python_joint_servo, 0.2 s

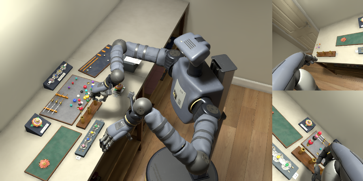R joints 94 36 -84 114 58 -105 98, 536 -146 176, 3 -2 -100, 89 -46 4, 1, tips 18 34 107, 19 56 108, 7 45 65, -10 42 57, -22 41 52. L joints 110 57 -68 98 82 -99 38, 531 301 374, 0 0 -100, -100 0 0, 96, tips 15 12 123, 21 -106 124, 4 -106 125, -13 -107 122, -28 -104 102. Torso joints 657. Base. Camera 676 1073 1420, -20 -69 -69, -96 27 1
right.servo_j([1.644, 0.635, -1.465, 1.986, 1.006, -1.828, 1.708])
right.gripper.move(0.001)
right.move_thumb(0.018, 0.034, 0.107)
right.move_index(0.019, 0.056, 0.108)
right.move_middle(0.007, 0.045, 0.065)
right.move_ring(-0.010, 0.042, 0.057)
right.move_little(-0.022, 0.041, 0.052)
left.servo_j([1.915, 0.990, -1.179, 1.704, 1.425, -1.728, 0.672])
left.gripper.move(0.096)
left.move_thumb(0.015, 0.012, 0.123)
left.move_index(0.021, -0.106, 0.124)
left.move_middle(0.004, -0.106, 0.125)
left.move_ring(-0.013, -0.107, 0.122)
left.move_little(-0.028, -0.104, 0.102)
torso.move(0.657)
base.move(0.000, 0.000, 0.000)

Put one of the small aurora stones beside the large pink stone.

right.servo_j([1.610, 0.484, -1.499, 1.828, 0.957, -1.820, 1.755])
right.gripper.move(0.000)
right.move_thumb(0.018, 0.038, 0.105)
right.move_index(0.020, 0.053, 0.106)
left.servo_j([1.917, 0.988, -1.178, 1.702, 1.426, -1.730, 0.670])
torso.move(0.656)
